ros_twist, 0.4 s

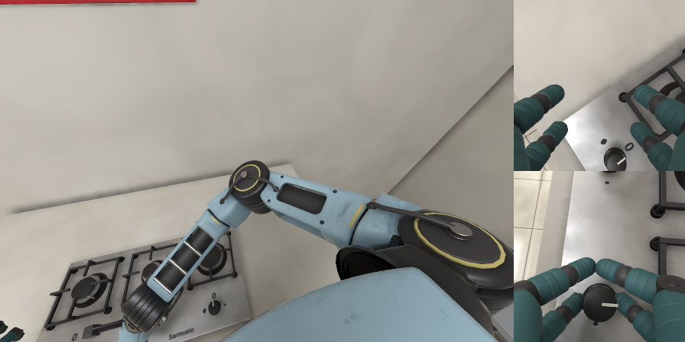R 273 248 67, 9 54 -84, 99 -17 0, 0, tips 19 -10 128, 19 5 125, -19 20 131, -19 -20 131. L 360 489 135, 38 32 -87, 64 -77 0, 58, tips 19 37 131, 19 -37 131, -19 -37 131, -19 37 131. Base. Camera 121 -34 670, 59 -33 -74, -48 -87 0

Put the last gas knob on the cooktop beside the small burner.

right_twist: {linear: {x: -0.001, y: -0.001, z: -0.002}, angular: {x: 0.00, y: 0.00, z: 0.00}}
right_gripper: {position: 0.000}
right_thumb: {thumb_x: 0.000, thumb_y: 0.000, thumb_z: 0.000}
right_index: {index_x: 0.000, index_y: 0.000, index_z: 0.000}
right_middle: {middle_x: 0.000, middle_y: 0.000, middle_z: 0.000}
right_ring: {ring_x: 0.000, ring_y: 0.000, ring_z: 0.000}
left_twist: {linear: {x: 0.000, y: 0.000, z: 0.001}, angular: {x: 0.00, y: 0.00, z: 0.00}}
left_gripper: {position: 0.058}
left_thumb: {thumb_x: 0.000, thumb_y: 0.000, thumb_z: 0.000}
left_index: {index_x: 0.000, index_y: 0.000, index_z: 0.000}
left_middle: {middle_x: 0.000, middle_y: 0.000, middle_z: 0.000}
left_ring: {ring_x: 0.000, ring_y: 0.000, ring_z: 0.000}
cmd_vel: {linear: {x: 0.000, y: 0.000}, angular: {z: 0.000}}
